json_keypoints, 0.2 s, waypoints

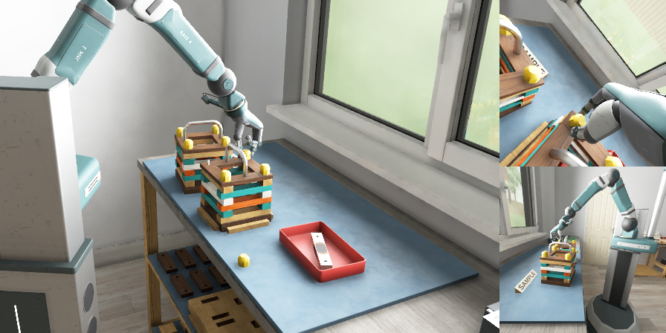R 371 -451 174, -10 6 -99, 60 -79 -11, 11, tips 14 27 125, 15 64 125, 6 43 73. Base. Camera -1035 -507 714, 92 3 -38, 4 -100 3
{"arm": {"points": [383.3, -457.9, 293.1, 361.9, -438.1, 175.6, 380.7, -462.9, 172.2], "thumb": [13.5, 27.1, 124.9], "index": [15.2, 63.5, 125.5], "middle": [6.2, 43.3, 72.6]}, "base": [0.0, 0.0, 0.000]}

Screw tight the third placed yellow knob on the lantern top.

{"arm": {"points": [347.7, -469.9, 290.8, 366.8, -441.7, 175.3, 371.5, -461.0, 173.1], "thumb": [15.5, 33.1, 123.9], "index": [16.2, 58.5, 124.5], "middle": [6.2, 43.3, 73.6]}}
